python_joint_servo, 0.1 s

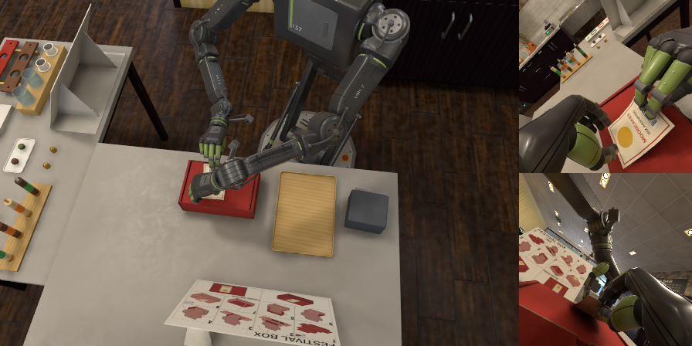R joints 30 36 -67 92 -87 -32 132, 551 -55 895, 75 42 -50, 45 22 87, 0, tips 15 42 123, 23 53 125, 6 53 125, -10 43 56, -22 42 51. L joints 64 2 -50 42 66 -62 -37, 632 -19 892, 0 0 -100, -47 88 0, 30, tips 15 -24 124, 21 -70 125, 4 -70 125, -12 -70 122, -28 -73 109. Torso joints 459. Base. Camera 896 428 2011, -33 -28 -90, -59 81 -4
right.servo_j([0.523, 0.622, -1.169, 1.613, -1.519, -0.555, 2.306])
right.gripper.move(0.000)
right.move_thumb(0.015, 0.042, 0.123)
right.move_index(0.023, 0.053, 0.125)
right.move_middle(0.006, 0.053, 0.125)
right.move_ring(-0.010, 0.043, 0.056)
right.move_little(-0.022, 0.042, 0.051)
left.servo_j([1.114, 0.030, -0.879, 0.734, 1.148, -1.081, -0.653])
left.gripper.move(0.030)
left.move_thumb(0.015, -0.024, 0.124)
left.move_index(0.021, -0.070, 0.125)
left.move_middle(0.004, -0.070, 0.125)
left.move_ring(-0.012, -0.070, 0.122)
left.move_little(-0.028, -0.073, 0.109)
torso.move(0.459)
base.move(0.000, 0.000, 0.000)

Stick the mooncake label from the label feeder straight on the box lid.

right.servo_j([0.514, 0.612, -1.160, 1.611, -1.496, -0.566, 2.273])
right.move_thumb(0.014, 0.050, 0.120)
right.move_index(0.023, 0.050, 0.123)
right.move_middle(0.006, 0.049, 0.123)
left.servo_j([1.113, 0.032, -0.879, 0.737, 1.148, -1.082, -0.652])
left.gripper.move(0.031)
